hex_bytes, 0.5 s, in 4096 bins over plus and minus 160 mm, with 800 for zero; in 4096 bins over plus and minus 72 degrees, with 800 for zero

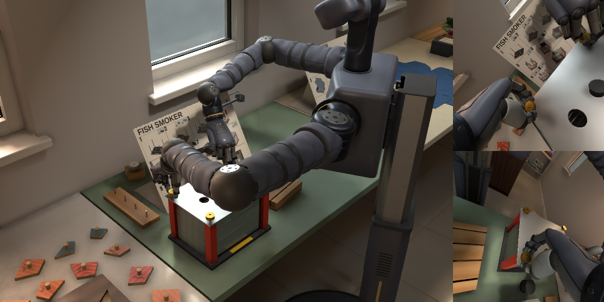R -12 876 1355, 0 100 1, 38 0 -92, 17, tips 15 31 124, 24 64 125, 6 63 125, -9 40 60, -21 39 54. L -167 876 1199, 1 100 -1, 41 -1 -91, 18, tips 16 -30 124, 24 -63 125, 6 -63 125, -10 -40 60, -21 -40 55. Base. Camera 1062, -1 53 85, 100 1 0

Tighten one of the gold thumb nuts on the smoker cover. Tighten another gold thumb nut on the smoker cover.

8047FE7FD7F9804BEEF8B8008008008008008008008008007F58157DB7F78187D97FF7F08037FF7FCBE0F757F48007FB8008008008008008008017F57EE7F77E97D7800800800
